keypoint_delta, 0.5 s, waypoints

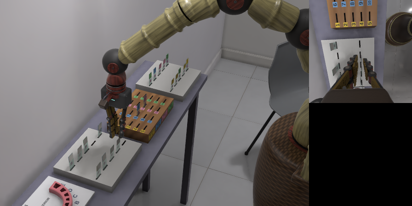R -100 964 1211, 1 100 1, 92 0 -39, 16. Base. Camera 1083, 2 57 82, 100 -3 0

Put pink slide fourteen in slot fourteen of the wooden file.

R500524500 B500500500
